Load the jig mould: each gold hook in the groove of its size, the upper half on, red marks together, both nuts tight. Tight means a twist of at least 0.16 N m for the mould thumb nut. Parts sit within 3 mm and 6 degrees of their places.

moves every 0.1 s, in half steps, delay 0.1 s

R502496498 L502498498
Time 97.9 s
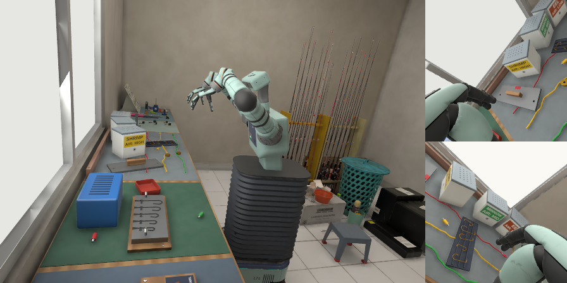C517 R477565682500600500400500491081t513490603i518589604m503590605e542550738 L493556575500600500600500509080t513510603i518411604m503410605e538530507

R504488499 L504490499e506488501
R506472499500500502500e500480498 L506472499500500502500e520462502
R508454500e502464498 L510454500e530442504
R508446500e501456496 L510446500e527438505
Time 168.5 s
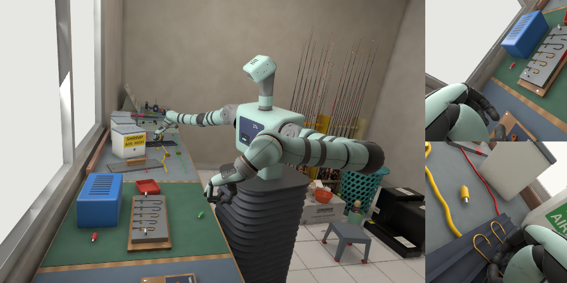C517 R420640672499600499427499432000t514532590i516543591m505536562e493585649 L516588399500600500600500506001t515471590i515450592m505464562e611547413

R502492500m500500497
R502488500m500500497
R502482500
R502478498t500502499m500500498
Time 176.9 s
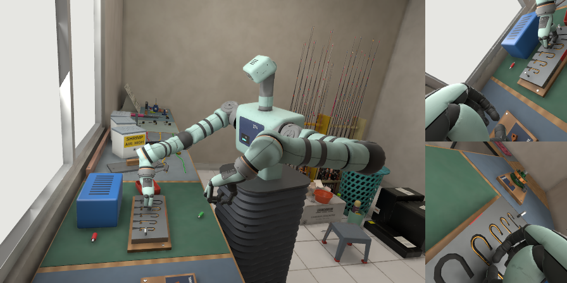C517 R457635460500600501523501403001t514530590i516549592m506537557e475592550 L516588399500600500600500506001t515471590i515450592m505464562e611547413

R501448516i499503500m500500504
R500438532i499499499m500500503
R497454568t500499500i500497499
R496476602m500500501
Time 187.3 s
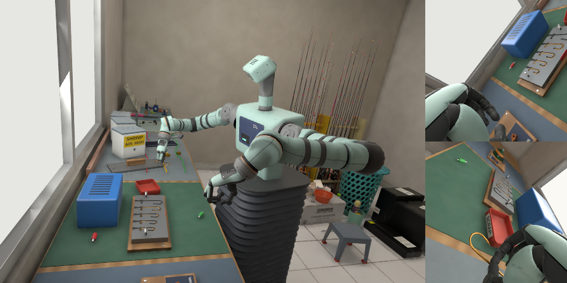C517 R451623537501600501490501400000t515533590i516543591m506538554e475594624 L516588399500600500600500506001t515471590i515450592m505464562e611547413

R509496380498476502500
R507496380498476500500
R507496382498476500500e476510376
R507496382498476502500e484506374
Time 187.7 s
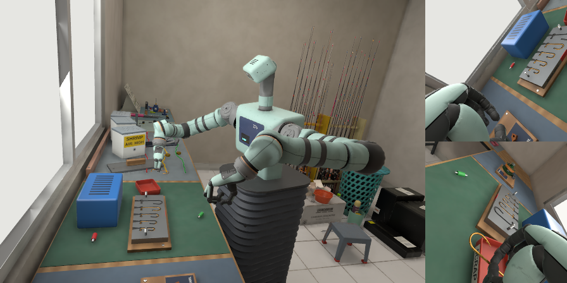C517 R453624511501600501508500400000t515533590i516543591m506538554e467597599 L516588399500600500600500506001t515471590i515450592m505464562e611547413

R507496382498478502500e492496375
R505494384498482502500e500488378
R507494388498486502500
R507502404498492502500
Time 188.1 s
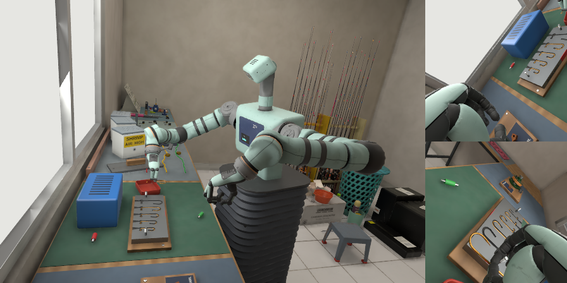C517 R454623486501600500523500403000t515533590i516543591m506538554e467594573 L516588399500600500600500506001t515471590i515450592m505464562e612547413

R506508428
R503514460500498504500
R501518486
R500512498498500502500
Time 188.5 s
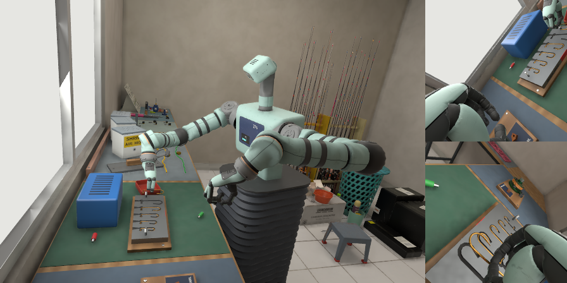C517 R455626472500600501526501403000t515533590i516543591m506538554e469593562 L516589399500600500600500506001t515471590i515450592m505464562e612547413

hold
hold
hold
R502508502500502500500
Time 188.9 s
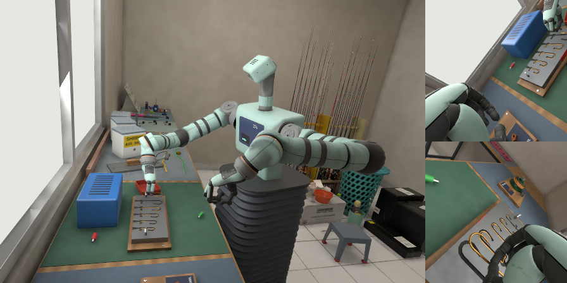C517 R455628472500600500525500403000t515533590i516543591m506538554e470594562 L516588399500600500600500506001t515471590i515450592m505464562e612547413

R500520502500504500500
R500524502500504500500
R500520502500504500500
R500514504
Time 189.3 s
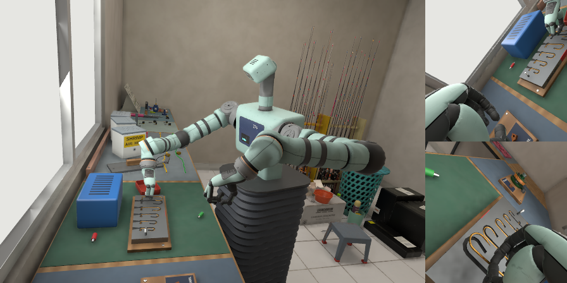C517 R455633472500600500523500403000t515533590i516543591m506538554e471596562 L516588399500600500600500506001t515471590i515450592m505464562e612547413

R502510504
R502506502
R500504502
R500502502
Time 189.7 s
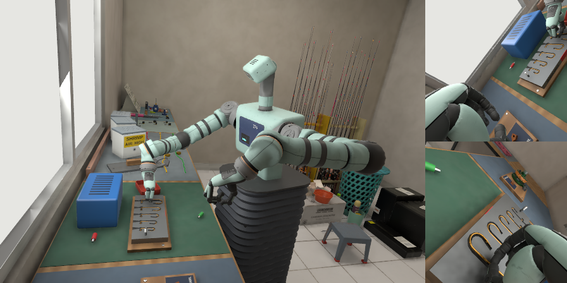C517 R455635472500600500522500403000t515533590i516543591m506538554e472597562 L516588399500600500600500506001t515471590i515450592m505464562e612547413

hold
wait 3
R502498504
R502498506
hold
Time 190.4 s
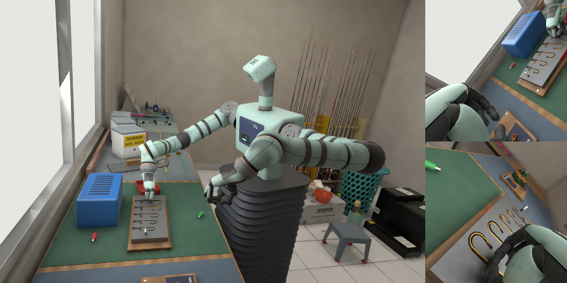C517 R455636472500600500522500403000t515533590i516543591m506538554e472597563 L516588399500600500600500506001t515471590i515450592m505464562e612547413

hold
hold
Rt500502499i500498499
Rt499500500i500499500
Rt500499500i500501500
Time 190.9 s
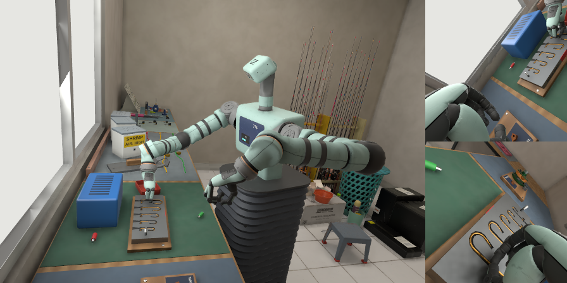C517 R455636472500600500522500403000t515533590i516543591m506538554e472597563 L516588399500600500600500506001t515471590i515450592m505464562e611547413

Rt500498500i500502500
Rt500497500i500503500
Rt500497500i499504501
Ri499504501
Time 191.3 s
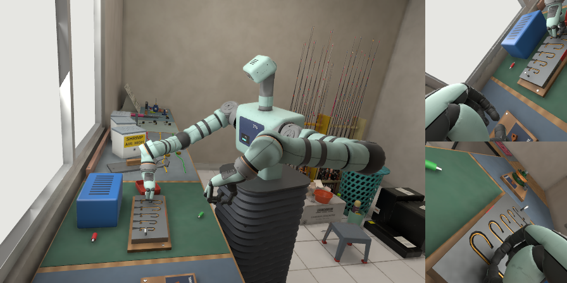C517 R455636472500600500522500403000t515530590i516544591m506538554e472597563 L516588399500600500600500506001t515471590i515450592m505464562e611547413

Ri500504501
Rt500501500
R500498502i500503501
hold
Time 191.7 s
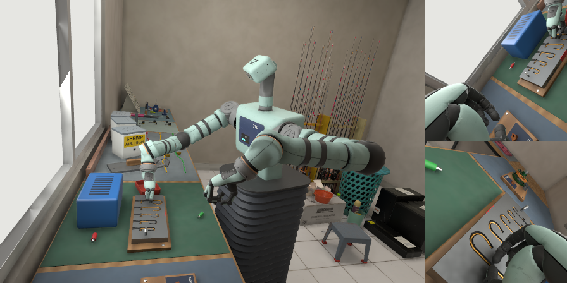C517 R455636472500600500522500403000t515530590i516548591m506538554e472597563 L516588399500600500600500506001t515471590i515450592m505464562e611547413

hold
R502486502i500501501
R502470502
R500450506i499501500m500499503
R497434514m500499505
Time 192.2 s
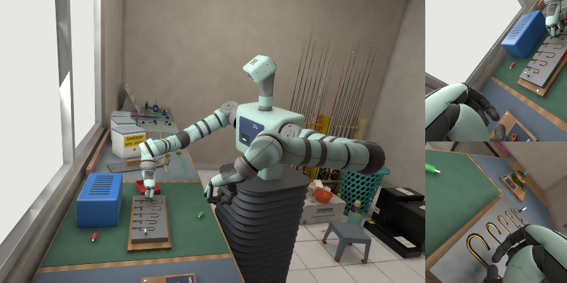C517 R455632472500600500522500402001t515530590i516549592m506538554e470595563 L516589399500600500600500506001t515471590i515450592m505464562e612547413

R485432539502496500500t500499500m500499506
R470442570504492500500m499500505
R461464589504488500500m499500502
R456486601506486500500m500500502
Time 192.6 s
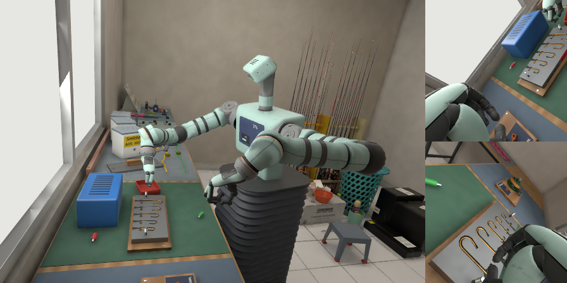C517 R450619483499600502526502403001t515530590i515550592m505537561e464590573 L516588399500600500600500506001t515471590i515450592m505464562e612547413

R454498605508486501500
R454498605508486503500
R456498605506484502500
R456498605506484500500
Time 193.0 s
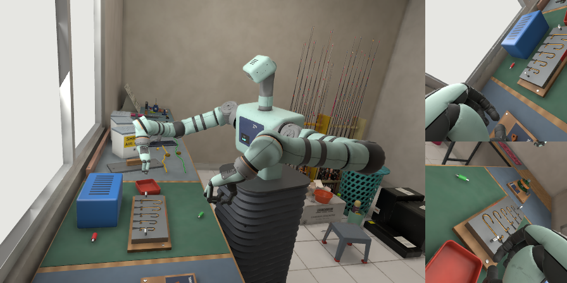C517 R440618505497600506536507407001t515529590i515550592m506536562e462588589 L516588399500600500600500506001t515471590i515450592m505464562e612547413

R454500605508486501500
R454498605508486503500e500488548
R456498605508486503500e503490544
R456498605508486503500
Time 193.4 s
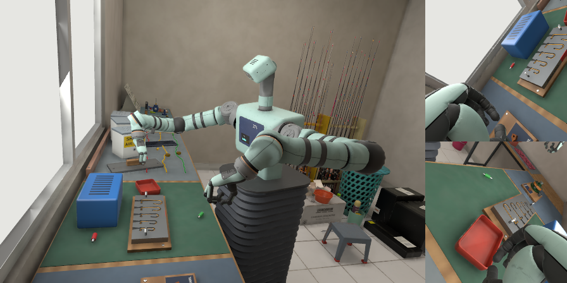C517 R429618528494599510546512412001t515529590i515550592m506536562e462585601 L516588399500600500600500506001t515471590i515450592m505464562e612547413

R456500605506484504500
R456498603506486504500
R456498601506488502500
R458500595506488502500
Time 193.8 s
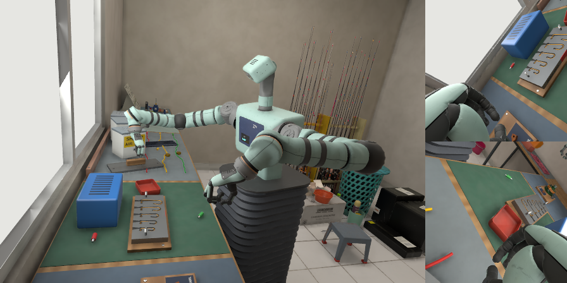C517 R419618550490599513555516418001t515529590i515550592m506536562e463581610 L516588399500600500600500506001t515471590i515450592m505464562e612547413

R468512576
R480524553
R490528527
R497524508
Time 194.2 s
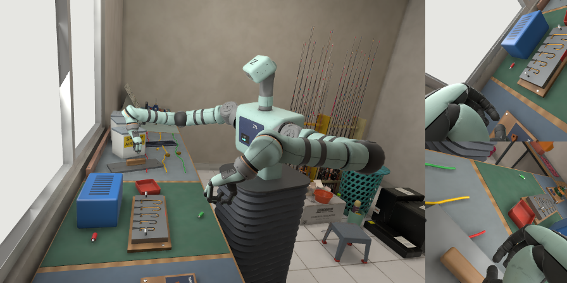C517 R413622565489598515558518421001t515529590i515550592m506536562e463581612 L516588399500600500600500506001t515471590i515450592m505464562e612547413

R502512502
hold
hold
hold
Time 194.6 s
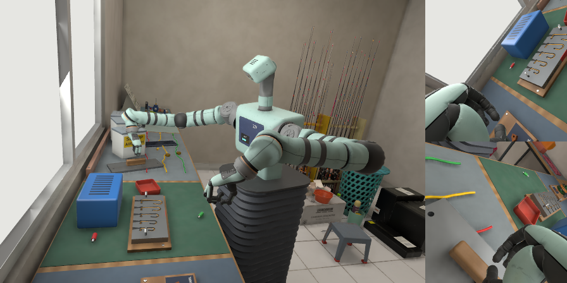C517 R412625565489598515558519421001t515529590i515550592m506536562e464582612 L516588399500600500600500506001t515471590i515450592m505464562e612547413

hold
R502496498
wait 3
Rt500499502i500501502m500500501
Rt500494507i499509509m499500508
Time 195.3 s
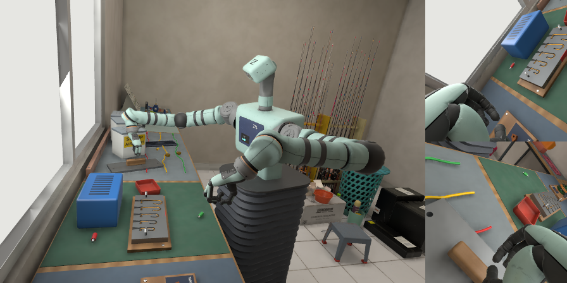C517 R412625565489598515558519421001t515529590i515550592m506536562e464582612 L516588399500600500600500506001t515471590i515450592m505464562e612547413

Rt500481513i498523513m498512529
Rt499468512i501533509m498531539
Rt500469506i501528502m498549532
Rt499479501i504516499m499537516
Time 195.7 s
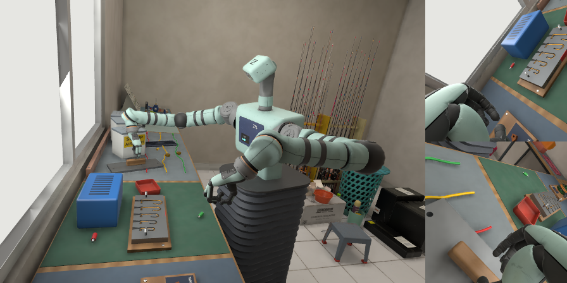C517 R412625565489598515558519421048t514505605i514578606m503554598e464582612 L516588399500600500600500506001t515471590i515450592m505464562e612547413

Rt499489498m500523502
Rm501511499
hold
hold
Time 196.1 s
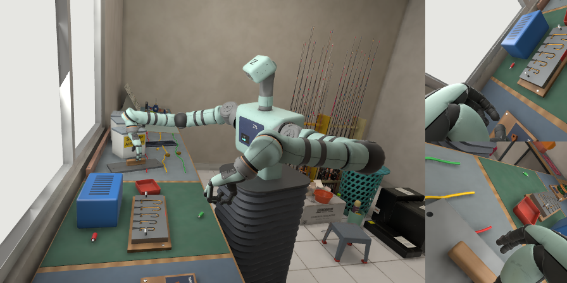C517 R412625565489598515558519421081t513490603i517589604m503587605e464582612 L516588399500600500600500506001t515471590i515450592m505464562e612547413

hold
Rm500501500
hold
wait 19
L489506517t500497500i500503500
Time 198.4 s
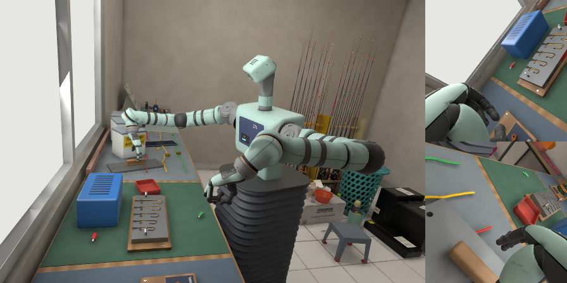C517 R412625565489598515558519421081t513489603i517589604m504590605e464582612 L516588399500600500600500506001t515471590i515450592m505464562e612547413

L471514538500498500500t500495500i500505500
L451522556500496500500
L436530573500494500500t500496500i501505500
L427536583500494500500t500497500
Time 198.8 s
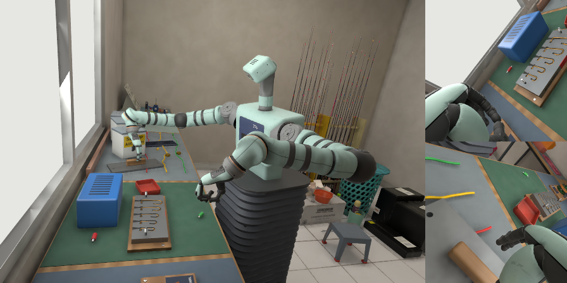C517 R412625565489598515558519421081t513489603i517589604m504590605e464582612 L506594410500600500600500509000t515466590i516455592m505464562e602556410

L425536586500494500500t500501500i500501500
L425536586500492500500t500498499i500504498m500500499
L425536586500492502500i500503498m500500498
L425536586500492502500t501496498i501504497m500500497
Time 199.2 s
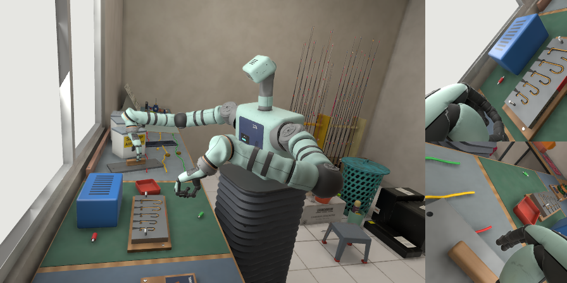C517 R412625565489598515558519421081t513489603i517589604m504590605e464582612 L488603429501600500599499514000t515466590i516457592m505464561e581568409

L427536587500492502500t500498499i500502499
L427538585500492500500m500500498
L425538584500494500500m500499498
L425538584502494502500
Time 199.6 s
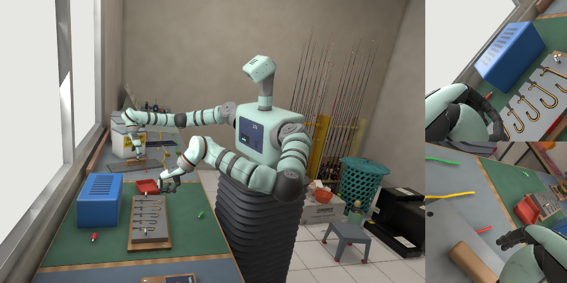C517 R412625565489598515558519421081t513489603i517589604m504590605e464582612 L471612448501600499598499520000t514466590i516457592m505463558e559577417

L427538585502492502500
L429538583500492502500
L432538579500494502500
L445540564500496500500
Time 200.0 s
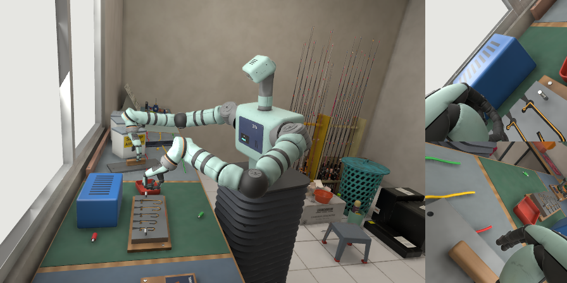C517 R412625565489598515558519421081t513489603i517589604m504590605e464582612 L454620467500600499597500525000t514466590i516457592m505463557e540584431

L460544545
L480540521502498502500
L498530502
R504496498 L504516496
